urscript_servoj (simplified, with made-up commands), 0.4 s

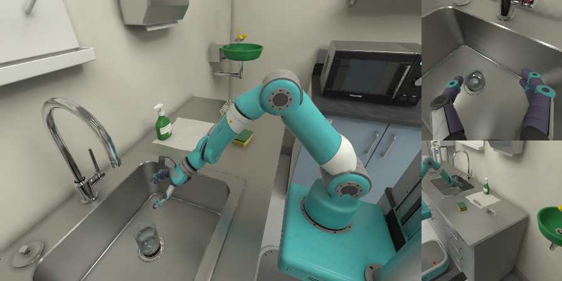R joints -7 36 110 115 34 -65, 580 159 927, 65 49 -58, 61 -79 1, 93, tips 0 -54 122, 10 54 123, -10 53 123. Torso joints 524. Camera 235 493 1429, 33 -76 -57, -92 -38 -2
servoj([-0.1280, 0.6283, 1.9218, 2.0062, 0.5864, -1.1325])
rq_move(30)
set_thumb([0.000, -0.054, 0.122])
set_index([0.010, 0.054, 0.123])
set_middle([-0.010, 0.053, 0.123])
set_torso([0.524])

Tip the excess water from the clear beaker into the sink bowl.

servoj([-0.2111, 0.7201, 1.9353, 2.0905, 0.5677, -1.2231])
set_thumb([0.000, -0.055, 0.122])
set_index([0.010, 0.053, 0.123])
set_middle([-0.010, 0.054, 0.123])
